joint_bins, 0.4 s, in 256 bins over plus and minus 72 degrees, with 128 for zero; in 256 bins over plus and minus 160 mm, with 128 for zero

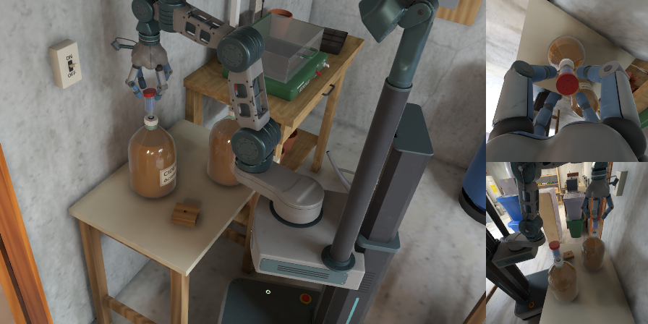R joints 28 -8 9 81 -2 88 110, 554 -205 392, 2 -1 -100, -62 -78 -1, 55, tips 0 -37 157, 37 0 157, 0 37 157, -37 0 157. Torso joints 553. Base. Camera 162 996 1149, 5 -77 -63, -99 -14 9

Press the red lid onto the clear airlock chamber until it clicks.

128 128 130 127 129 129 128 88 128 128 128 128 128 128 128 128 128 128 128 128 128 128 128 128
